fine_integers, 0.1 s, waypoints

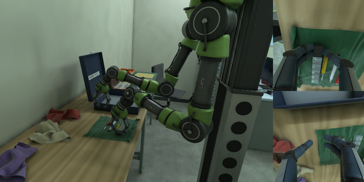R 610 -144 908, 0 9 -100, -100 -1 0, 30, tips 0 -24 145, 12 23 146, -12 23 147. L 438 42 845, 0 0 -100, 100 1 0, 22, tips 0 19 145, 12 -20 147, -12 -20 147. Base. Camera 219 847 1356, 15 -94 -31, -98 -18 5
61048,-14350,90761,-21837,21713,962,2952,0,-2376,14539,1152,2268,14647,-1152,2305,14651,43849,4212,84522,-22100,-22234,4,2181,0,1858,14477,1151,-2033,14650,-1151,-2034,14694,0,0,0

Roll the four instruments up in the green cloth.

60985,-14398,90686,-21859,21726,756,2944,0,-2384,14535,1151,2279,14641,-1151,2316,14646,44483,4212,84208,-22021,-22399,106,822,0,-388,13433,1151,-134,13953,-1151,-32,13977,9,36,1
